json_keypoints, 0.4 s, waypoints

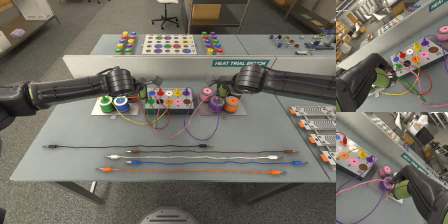R 548 -213 149, 8 0 -100, 100 -3 8, 2, tips 12 34 125, 16 57 126, 6 45 62, -10 43 56, -22 42 51. L 550 94 141, 9 -13 -99, -100 -3 -8, 3, tips 13 -32 125, 16 -55 126, 7 -45 63, -10 -43 56, -22 -41 51. Base. Head 0 50. Camera 101 0 590, 64 0 -77, 0 -100 0
{"right": {"points": [538.3, -213.0, 268.2, 537.2, -212.4, 147.7, 559.5, -213.0, 149.6], "thumb": [11.9, 33.6, 124.9], "index": [15.8, 56.7, 126.2], "middle": [6.1, 45.1, 62.5], "ring": [-9.7, 42.8, 55.8], "little": [-22.1, 41.7, 50.8]}, "left": {"points": [539.8, 109.8, 259.6, 538.6, 93.8, 140.1, 561.9, 94.4, 142.0], "thumb": [13.1, -31.8, 124.8], "index": [16.1, -55.2, 126.0], "middle": [6.5, -45.3, 62.8], "ring": [-9.7, -43.1, 55.7], "little": [-21.9, -41.2, 51.0]}, "base": [0.0, 0.0, 0.000], "head": [-0.001, 0.873]}

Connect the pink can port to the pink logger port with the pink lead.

{"right": {"points": [569.5, -237.1, 281.2, 570.6, -210.3, 163.8, 590.5, -211.4, 165.5], "thumb": [14.2, 47.5, 121.0], "index": [18.0, 43.6, 121.5], "middle": [6.1, 44.5, 62.7], "ring": [-9.8, 42.3, 56.1], "little": [-21.8, 41.7, 50.7]}, "left": {"points": [560.1, 54.0, 265.9, 560.3, 8.8, 154.3, 580.2, 10.0, 155.7], "thumb": [16.1, -44.3, 121.3], "index": [18.0, -43.5, 122.1], "middle": [6.5, -45.4, 62.8], "ring": [-9.9, -42.7, 55.7], "little": [-21.6, -41.2, 51.0]}, "base": [0.1, 0.0, 0.000]}
